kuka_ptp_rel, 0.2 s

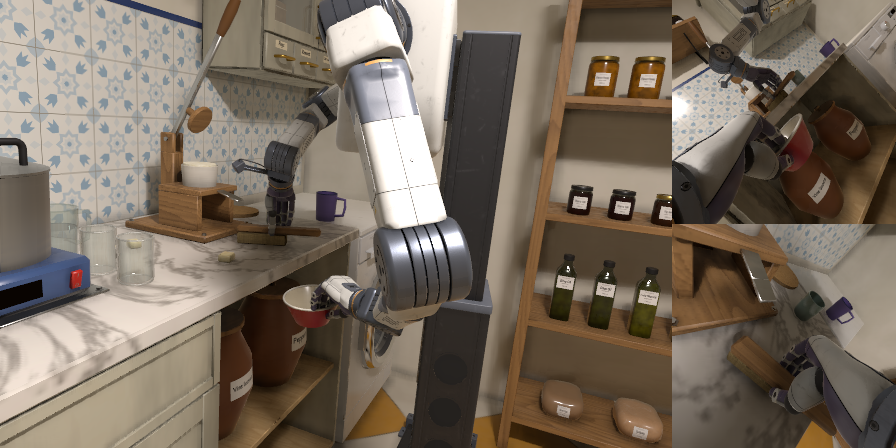R joints 70 45 -115 125 41 -104 161, 366 -250 924, 0 0 -100, 36 -93 0, 29, tips 17 24 124, 20 69 125, 3 67 125, -13 65 121, -28 63 109. L joints -25 29 -67 97 -124 -36 115, 147 -37 811, 53 -39 -76, -49 59 -64, 0, tips 15 -39 124, 20 -54 125, 4 -51 125, -13 -53 121, -27 -50 108. Torso joints 843. Camera -76 907 1216, 22 -95 -21, -97 -24 7

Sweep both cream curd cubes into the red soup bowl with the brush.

R: PTP_REL {A1 1.87, A2 -0.43, A3 -0.04, A4 1.30, A5 1.09, A6 -0.65, A7 -0.80}
R: GRIP(14.6)
L: PTP_REL {A1 -0.02, A2 0.80, A3 -0.21, A4 0.20, A5 -0.18, A6 -0.53, A7 0.52}
L: GRIP(0.2)
